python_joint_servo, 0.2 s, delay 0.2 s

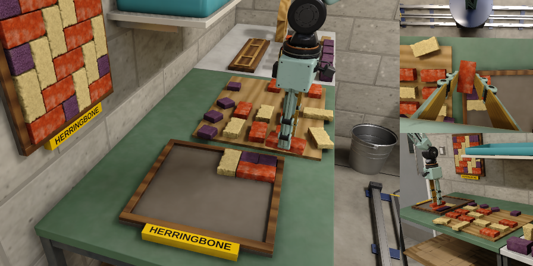R joints 1 26 121 -2 33 7, 649 -19 113, 0 -2 -100, 11 99 -2, 51. Torso joints 29. Base. Camera 621 846 622, 27 -81 -52, -95 -32 1
arm.servo_j([0.018, 0.453, 2.112, -0.042, 0.576, 0.128])
arm.gripper.move(0.051)
torso.move(0.029)
base.move(0.000, 0.000, 0.000)

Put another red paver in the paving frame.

arm.servo_j([-0.131, 0.479, 2.058, -0.006, 0.602, 0.192])
arm.gripper.move(0.040)
